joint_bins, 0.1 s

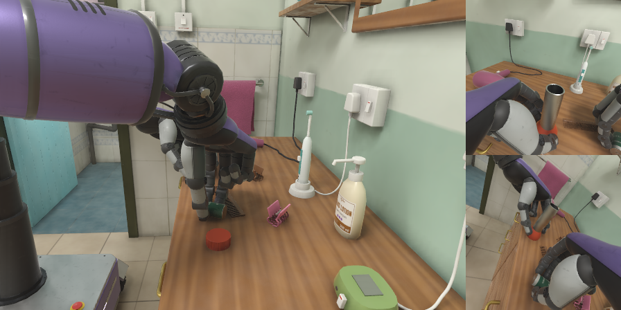R joints 83 60 -87 97 106 -53 -40, 749 -378 29, -1 0 -100, 39 92 0, 32, tips 27 53 218, 41 111 219, 11 111 219, -18 70 116, -37 68 104. L joints 63 7 -85 106 6 -94 138, 721 -175 32, 39 -54 -74, -82 -57 -1, 49, tips 32 -45 217, 42 -115 219, 11 -125 218, -18 -75 98, -39 -73 89. Torso joints 406. Camera 745 -990 364, 9 94 -33, 100 -8 3

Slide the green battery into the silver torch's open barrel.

128 128 128 128 128 128 128 23 128 125 128 128 127 128 128 127 128 128 128 128 128 128 128 128 128 128 128 128 128 128 52 128 128 128 128 128 128 128 128 128 128 128 128 128 128 128 128
